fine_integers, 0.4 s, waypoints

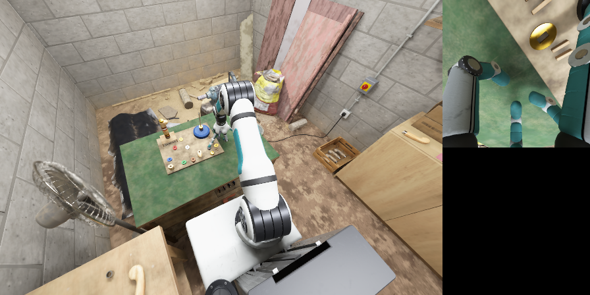R 661 -159 23, 3 -7 -100, 100 2 3, 40, tips 0 -28 132, 113 -37 129, 16 22 133, -17 23 133, -113 -36 129. Base. Camera 9 155 895, 53 -25 -81, -42 -91 0
66053,-15923,2336,21499,21914,-508,3986,0,-2809,13244,11322,-3720,12867,1614,2247,13275,-1658,2260,13291,-11266,-3630,12945,0,0,0

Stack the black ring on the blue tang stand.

67520,-14376,2207,21418,21836,-613,4007,0,-2731,13277,11594,-3758,12489,1615,2261,13269,-1670,2265,13285,-11261,-3621,12953,-1,4,2
